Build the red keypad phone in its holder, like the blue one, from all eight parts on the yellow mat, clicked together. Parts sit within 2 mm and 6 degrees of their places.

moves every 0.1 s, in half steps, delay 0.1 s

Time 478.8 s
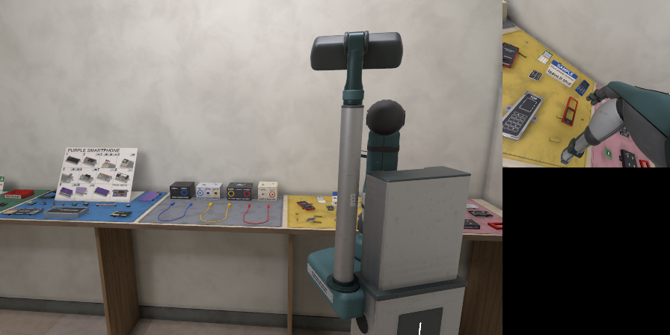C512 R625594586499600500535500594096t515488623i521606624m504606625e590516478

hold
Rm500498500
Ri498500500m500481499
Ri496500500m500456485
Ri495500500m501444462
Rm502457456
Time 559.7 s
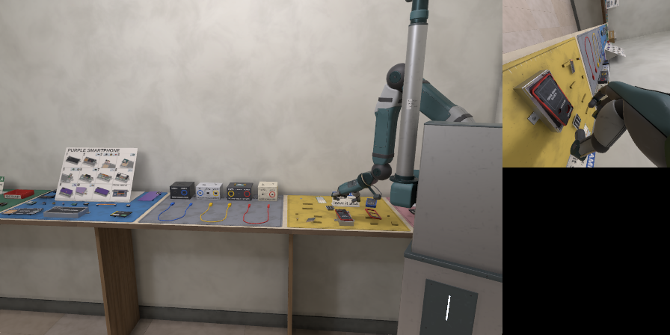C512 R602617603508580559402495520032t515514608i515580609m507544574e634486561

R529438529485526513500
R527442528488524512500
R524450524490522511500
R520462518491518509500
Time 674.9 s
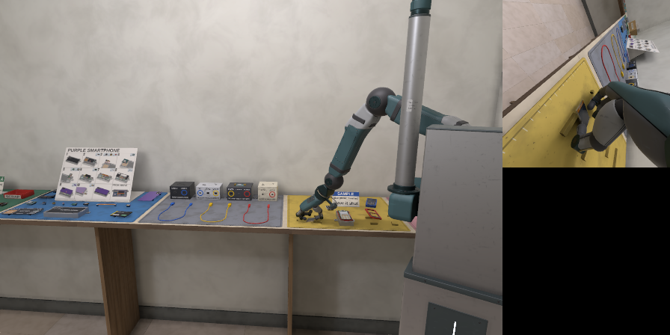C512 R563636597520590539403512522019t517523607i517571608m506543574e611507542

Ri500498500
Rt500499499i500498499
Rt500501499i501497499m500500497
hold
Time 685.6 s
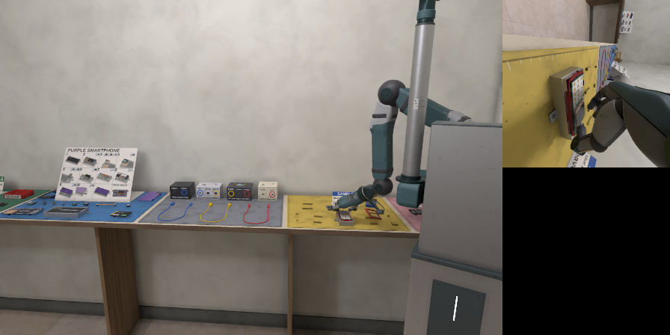C512 R600627603501567574400503499023t516520607i516573608m506544573e630500565

R500472500
R502482501
R502492501
hold
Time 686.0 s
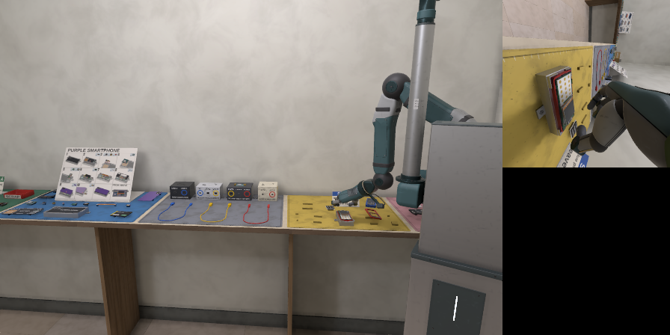C512 R600621602501567574400503499023t516520607i516573608m506544574e632494563

hold
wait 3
R502500501495504503500
R504498501487510506500
R506498502480516508500
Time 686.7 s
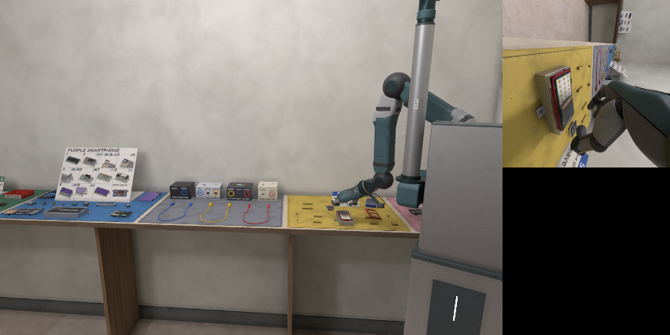C512 R600621602501568573400502500023t516520607i516573608m506544574e632494563

R506498500475520511500
R506498500473524512500
R508498503471526511500
R508498503471526511500
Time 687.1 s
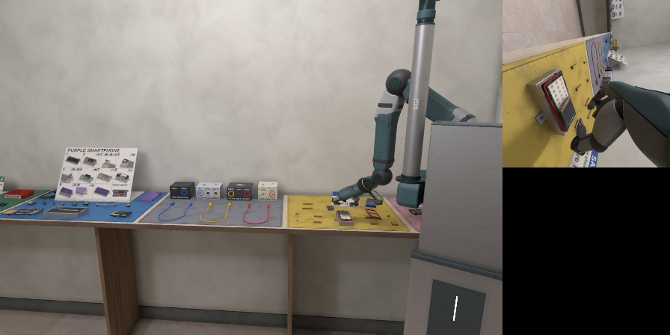C512 R601621602505579561401496514023t516520607i516573608m506544574e635491562

R508498503473526512500
R508500503473528512500
R508500503473528512500
R508498503475528511500
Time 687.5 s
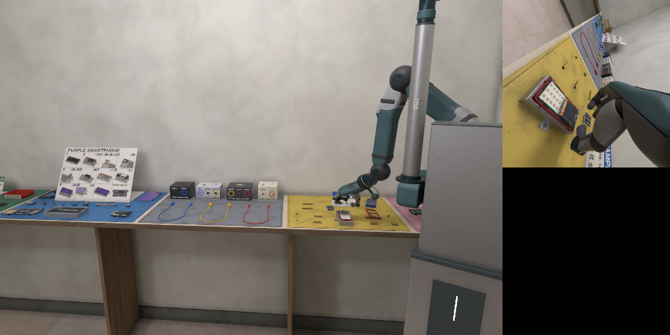C512 R603622602508589545405493531023t516520607i516573608m506544574e638488561

R510498501475528511500
R510500501475528511500
R508500503475530511500
R508500503478530509500
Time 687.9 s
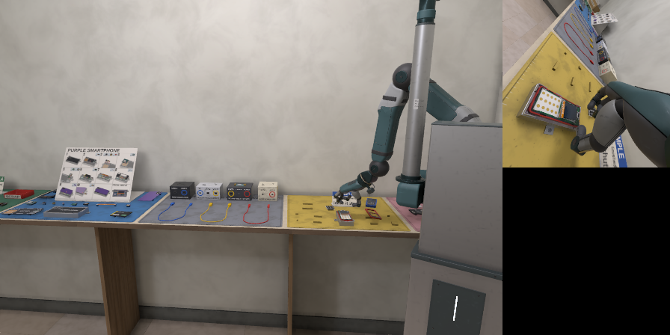C512 R605622602508596526414493551023t516520607i516573608m506544574e640486561

R509500503480528508500
R508500503483524507500
R506500502485520506500
R504500499490514505500
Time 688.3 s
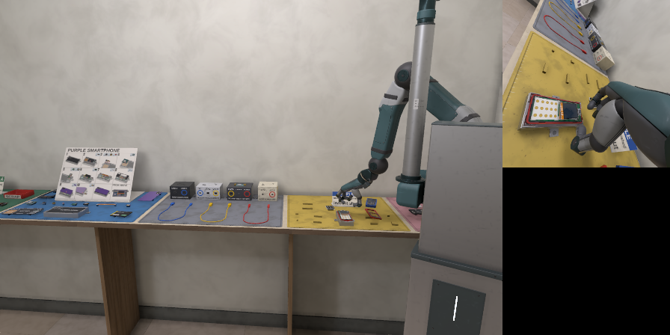C512 R606622601505600508428498569023t516520607i516573608m506544574e642485562

R504500499493510502500
hold
hold
hold
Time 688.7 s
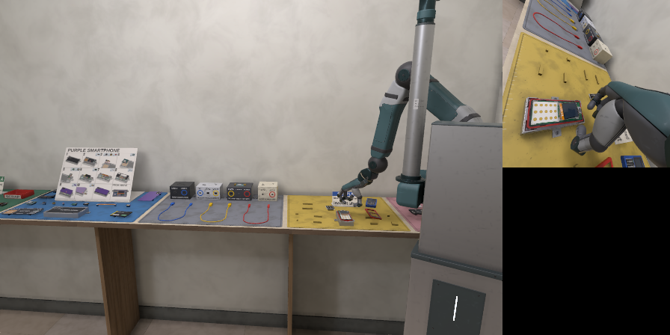C512 R607622601503600502434501575023t516520607i516573608m506544574e643485562

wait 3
R500500500
hold
hold
R498500499504494499500
R496502499509488497500
R494504498513482494500
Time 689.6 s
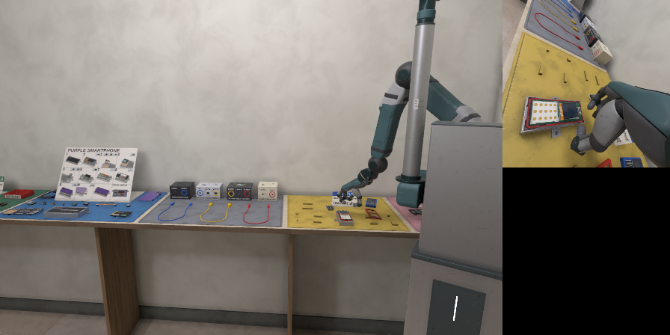C512 R606622601503600504432499573023t516520607i516573608m506544574e643485562

R493504496517476493500
R493504496520474492500
R493504496522472492500
R491504497522472491500
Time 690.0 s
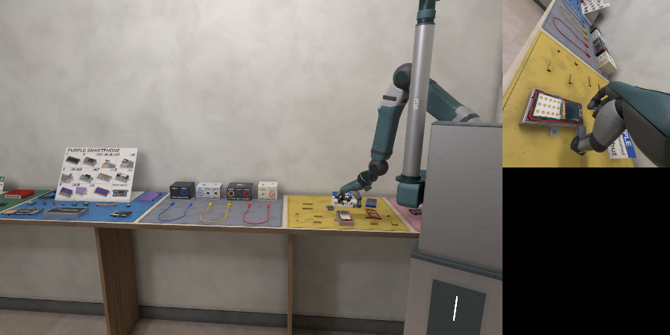C512 R605623601507598517420495560023t516520607i516573608m506544574e641486562

R491504497522472491500
R492504497522474491500
R493504496524474491500
R493504496524474491500
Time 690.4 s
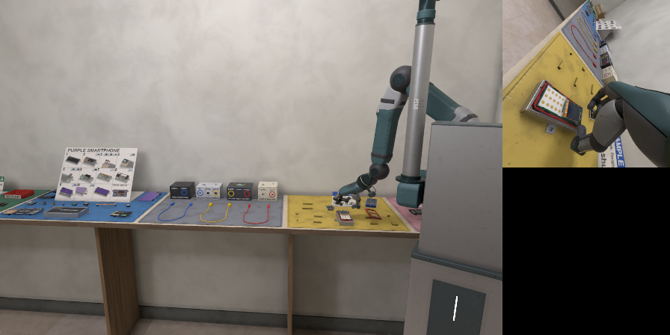C512 R604624601509594532411493545023t516520607i516573608m506544574e638488562

R493506496525474489500
R493506496523476489500
R493506496522478491500
R493506496522480492500
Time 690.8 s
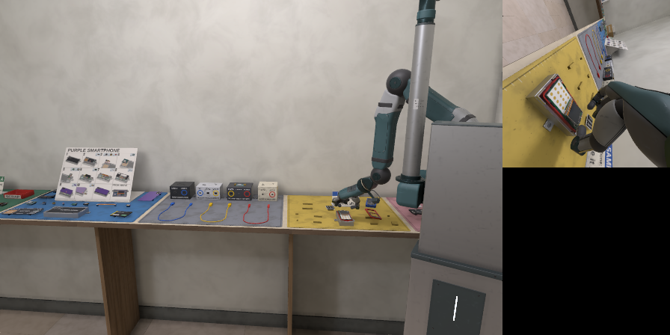C512 R602624601507586551403494524023t516520607i516573608m506544574e635491563

R494504498520482492500
R494504498518484491500
R497504497517486493500
R497504497515488494500
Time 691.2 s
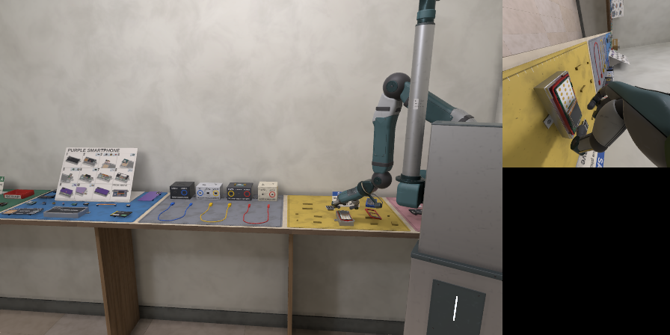C512 R601625601505579562401497512023t516520607i516573608m506544574e633494563

R496504499512490496500
R496510499509492497500
R498516499507494498500
R501518498
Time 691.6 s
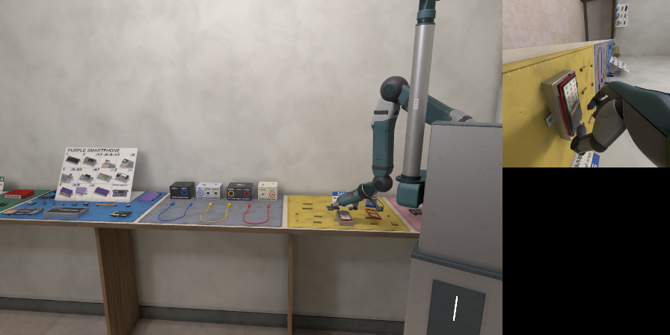C512 R600626601502572569400499504023t516520607i516573608m506544574e631497564

R500514500
R500508500
hold
hold
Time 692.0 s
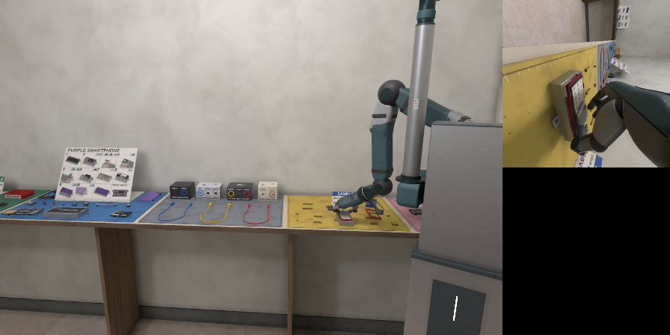C512 R600629601502571570400500503023t516520607i516573608m506544574e629500565

hold
Rt501506500i501495500
hold
Ri501495500
Ri500495500
Rt499497499i500499499
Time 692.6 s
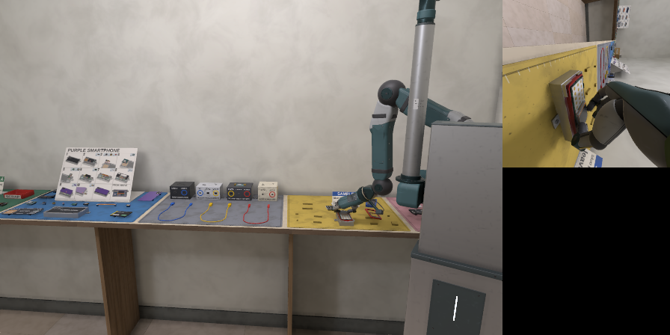C512 R600629601502571570400500503016t517525607i517568608m506544574e629500565

Rt499500499i500497499m500500499
Rt500502498i501497498m500500497
Rt500503499i500496499
Rt501503499i501496499m500500497
Rt500503499m500500497
